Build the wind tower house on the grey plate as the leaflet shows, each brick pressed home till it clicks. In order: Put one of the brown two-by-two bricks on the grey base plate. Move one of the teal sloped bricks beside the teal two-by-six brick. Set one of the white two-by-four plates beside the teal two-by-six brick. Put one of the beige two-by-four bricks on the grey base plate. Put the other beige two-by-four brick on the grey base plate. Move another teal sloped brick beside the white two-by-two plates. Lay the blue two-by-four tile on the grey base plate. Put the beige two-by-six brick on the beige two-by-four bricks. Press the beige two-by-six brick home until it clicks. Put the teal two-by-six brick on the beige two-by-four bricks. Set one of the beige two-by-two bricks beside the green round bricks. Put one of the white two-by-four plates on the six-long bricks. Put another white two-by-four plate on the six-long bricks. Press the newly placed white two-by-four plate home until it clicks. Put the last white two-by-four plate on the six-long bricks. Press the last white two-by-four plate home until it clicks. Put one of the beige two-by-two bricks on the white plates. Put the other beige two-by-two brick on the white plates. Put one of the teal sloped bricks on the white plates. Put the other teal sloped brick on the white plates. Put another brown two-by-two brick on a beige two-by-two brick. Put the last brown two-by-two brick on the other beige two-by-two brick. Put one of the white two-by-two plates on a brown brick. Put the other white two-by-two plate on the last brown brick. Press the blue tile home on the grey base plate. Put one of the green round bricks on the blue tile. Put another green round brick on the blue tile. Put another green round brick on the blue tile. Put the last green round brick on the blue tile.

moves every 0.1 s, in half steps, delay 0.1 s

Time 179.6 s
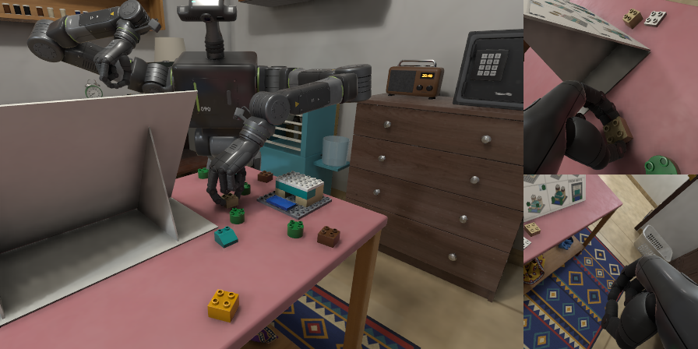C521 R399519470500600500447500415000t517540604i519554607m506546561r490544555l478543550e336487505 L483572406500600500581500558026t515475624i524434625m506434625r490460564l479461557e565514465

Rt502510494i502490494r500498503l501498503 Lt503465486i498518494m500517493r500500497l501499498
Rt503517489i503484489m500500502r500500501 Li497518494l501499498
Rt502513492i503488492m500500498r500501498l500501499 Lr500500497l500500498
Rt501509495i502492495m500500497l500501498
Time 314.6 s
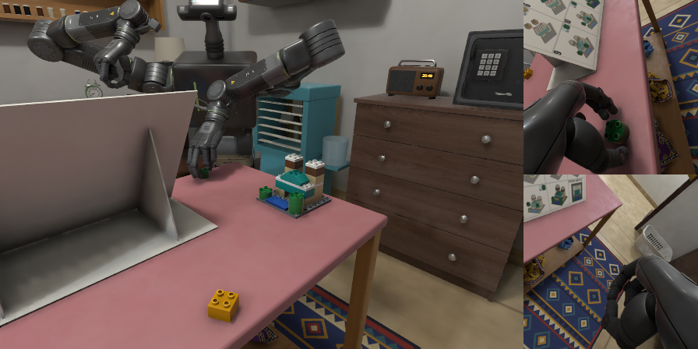C521 R399519470500600500447500415000t517540604i520554607m507545562r490543555l478542550e337487505 L460572449500600500537500593047t515484624i524422626m506422625r490460566l479461559e541491458

Rt501508495i501492495m500499505r500499504l501498503 Lt500495500i500506500m500505500
Rt502516491i503485490m500500502r500499502l501499502 L502502502t500495500i500506500m500505500
Rt503516490i503486489m500500499r499500499l500500499 Lt500496500i500506500m500505500
Rt502511494i501491494m500500497r499501497l500501498 Lt500496500i500506500m500505500
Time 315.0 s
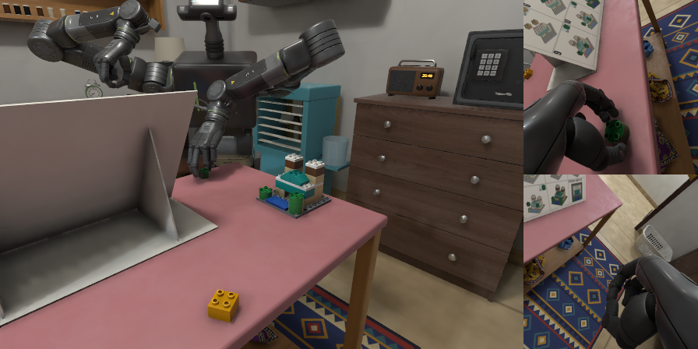C521 R399519470500600500447500415000t517542604i520552606m507544566r490542559l479540553e337487505 L460572449500600500537500593036t515479624i524428626m506427625r490460566l479461559e541491458

Rt502506497i502495497m500500497 Li500506500m500505500
Rt501501499i501499499m500500497r500501498l500501498 Lt500496500i500506500m500505500
Rt501497501i500502501m500501497r500501498l500501498 Lt500496500i500506500m500505500
Rm500501500r500501500l501500500 Lt500501500i500501500m500505500
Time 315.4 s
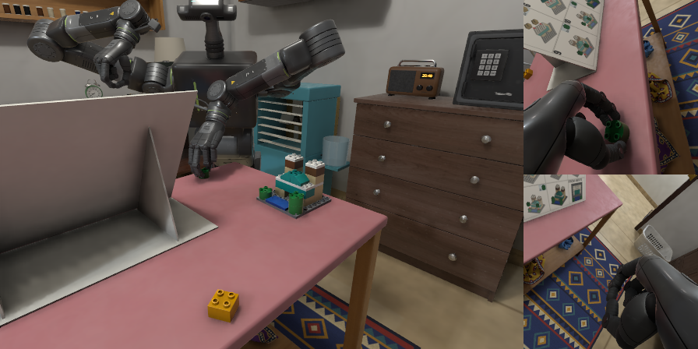C521 R399519470500600500447500415000t517542604i521552606m507544563r490543556l478542551e337487505 L461572449500600500537500593028t515477624i524434626m506433625r490460566l479461559e541491458

Rm500500503r500499502l501499502 Lt500496499i499504499m500502499
Rt501505498i501496498m500499505r500498504l501498504 Lt501481496i498510497m500507497r500500498l500500498
Rt502513493i502489493 Lt503470491i498514495m499511495r500500497l500500497
Rt503518489i503484489m500500501r500500501l500500501 Lt503473491l501500497
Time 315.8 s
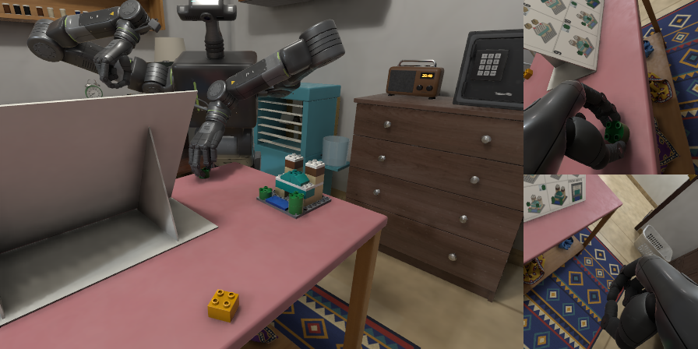C521 R399519470500600500447500415000t518541604i520552606m507544566r490542558l479540553e337487505 L461572449500600500537500593025t515476624i524436626m506435625r490460565l479461558e541491458

Rt502513492i502488492m500500497r500501497l500501498 Lt503473491i498515495m499513495r500500497l501499497
Rt502508495i502492495r500501497 Lr500500497
Rt501503498i501496498m500500497l500501498 Li497516495l500500498
Rt501499500i501501500m500501497r500501498l500501498 Lr500499497l500500498
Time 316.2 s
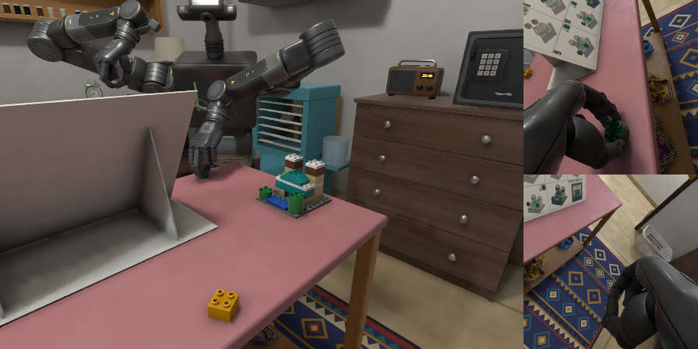C521 R399519470500600500447500415000t517542604i519552606m507544563r490542557l478541552e337487505 L461572449500600500537500593023t515474624i524436626m505436625r490460561l479460555e541491458

Rt500497501i500502501m500501499l500501499
Ri500502501m500500502r500500501l501500501 Lr500499497l500499498
Rt500499500m500499504r500499503l501499503
Rt502508495i502492495m500499505r500499504l501498503 L504502500
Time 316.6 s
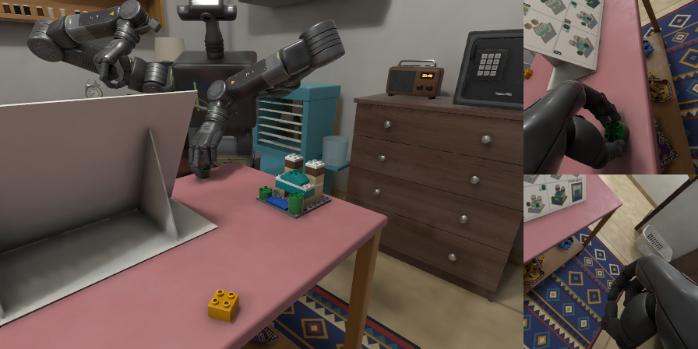C521 R399519470500600500447500415000t517540605i520554607m507545562r490543556l478542551e337487505 L461572449500600500537500593024t515475624i524436626m505436625r490459558l479460553e541491458

Rt503516490i503486490m500500502r500499502l500499502 Lr500499498l500499499
Rt503516490i502485489m500501499r500500499l500500499
Rt502511494i500491495m500500497r500501497l500501498
Rt502506497i501495497m500500497
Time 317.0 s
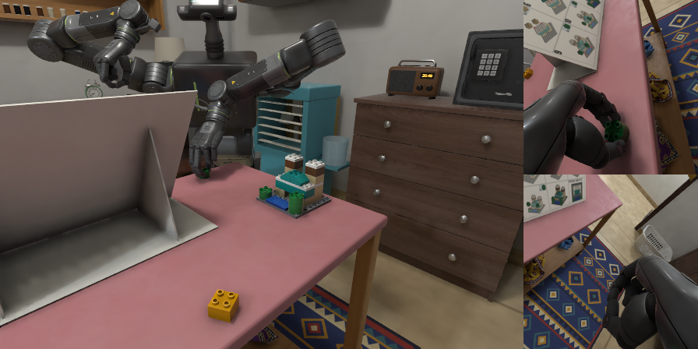C521 R399519470500600500447500415000t516542604i519552606m507545565r490542558l478541553e337487505 L461572449500600500537500593023t515475624i524436626m505436625r490458556l478459551e541491458

Rt502501499i501499499m500500497r500501498l500501498
Rt501498501i500503501m500501497r500501498l500501498 L508488496
Rt500497501m500501500r499500500l501500500 L516470490e522472517
Rt500498501m500500503r500499502l501499502 L541462469500498500500e553466535
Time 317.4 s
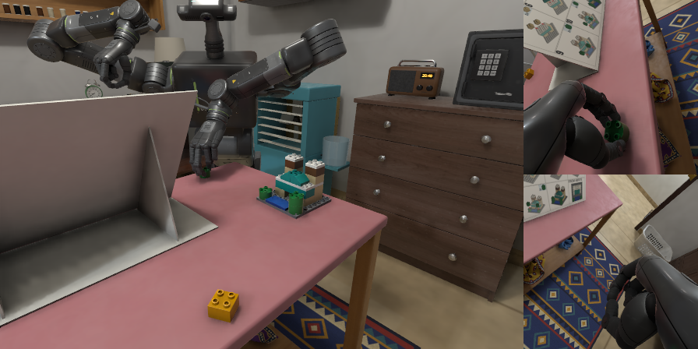C521 R399519470500600500447500415000t517541604i520553607m507545561r490543555l478542550e337487505 L462571448500600500537500593024t515475624i524436626m505436625r490458556l478459551e542491459

Rt501504498i501496498m500499505r500499504l501499504 L571468444500496500500
Rt502513493i502488493r500499503 L594476426500494500500
Rt503518489i503484489m500500501r500500501l500500501 L600478418t502472491r500499500e591502556
Rt502513492i502488492m500500497r500501497l500501498 L602480419500496500500t502469489i498518494m500514494e579502556
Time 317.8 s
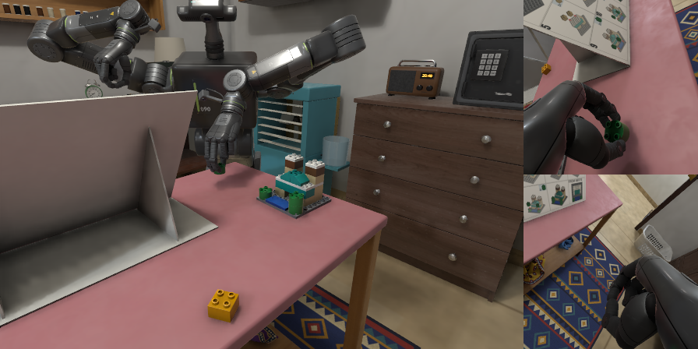C521 R399519470500600500447500415000t517542604i520552606m507544566r490542559l479541554e337487505 L476564436500600500535500594023t515475624i524436626m505436625r490458556l478459551e556487466

Rt502508495i502492495r500501497 L600480420498494500500t503466487i497520493m500516493e565506550
Rt501503498i501496498m500500497l500501498 L600482420498494500500t504463485i497521492m500517492e557508547
Rt501498500i501501500m500501497r500501498l500501498 L594484424500494500500
Rt501497501i501502501m500501499l500500499 L575502440
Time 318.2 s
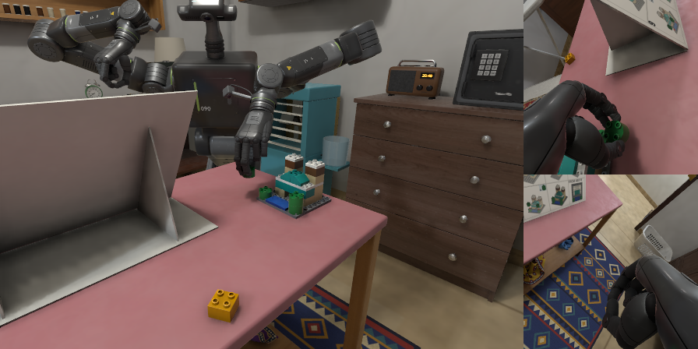C521 R399519470500600500447500415000t517542604i519552606m507544563r490543556l478542551e337487505 L496560419500600500531500595023t514474624i525437626m505436625r490457556l478459551e571489477

Ri500502501m500500502r500500501l501499501 L549522463e524536507
Rt500499500i500501500m500499505r500498503l501498503 L524528483e514536498
Rt501508495i501492495m500499505r500498504l501499503 L508516496498498498500t505468488i496517494m500515494l500499499
Rt502516490i503486490m500500502r500499502 L500502500t505473491i496515495m500512495
